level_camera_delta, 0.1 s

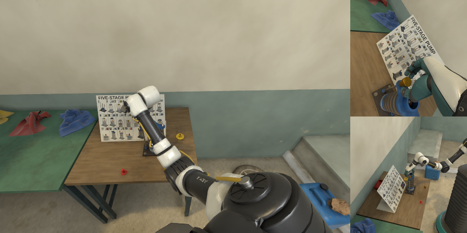R -179 510 557, -1 100 0, -62 0 79, 32, tips 16 23 125, 24 70 126, 6 70 125, -10 41 61, -22 40 55. Base. Head -42 41. Camera 756, 0 65 76, 100 0 0

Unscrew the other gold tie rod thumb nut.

R500501500500561499501t499500500i500500500m500500500r500500503l501499504 B500500500
